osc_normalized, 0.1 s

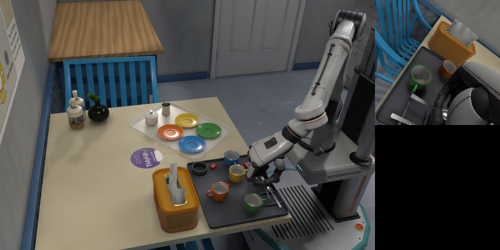R 457 291 799, -4 2 -100, 99 -12 -4, 0, tips 24 56 154, 27 74 156, 9 62 99, -14 57 88, -30 56 79. Base. Camera 950 1082 1655, -22 -79 -57, -97 25 3

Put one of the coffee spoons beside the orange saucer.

[0.056, -0.115, 0.042, -0.006, 0.002, 0.044, 1.00, 0.000, 0.000, 0.000, 0.000, 0.000, 0.000, 0.001, 0.001, -0.012, 0.000, 0.003, -0.009, 0.002, 0.004, -0.010, 0.000, 0.000, 0.000]
